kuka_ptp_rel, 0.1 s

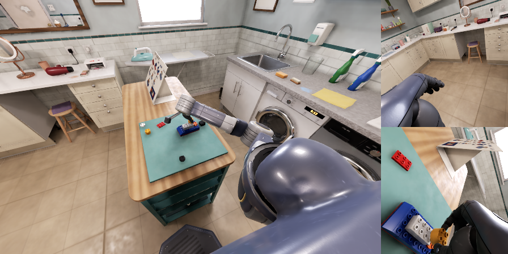R joints 52 65 -77 92 24 -87 30, 562 -346 98, -7 -41 -91, 99 -15 0, 15, tips 15 25 124, 15 65 125, 7 45 62, -10 43 56, -22 42 51. L joints -37 -58 133 139 96 -90 27, 234 390 245, 35 -17 -92, -79 -58 -19, 96, tips 15 12 123, 21 -106 124, 4 -106 125, -13 -107 122, -28 -104 102. Torso joints 588. Base. Head -33 45. Camera 100 -44 591, 59 -39 -71, -55 -84 0

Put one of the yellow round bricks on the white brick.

R: PTP_REL {A1 -0.07, A2 -0.35, A3 -0.25, A4 -0.27, A5 -0.37, A6 0.37, A7 0.14}
R: GRIP(0.1)
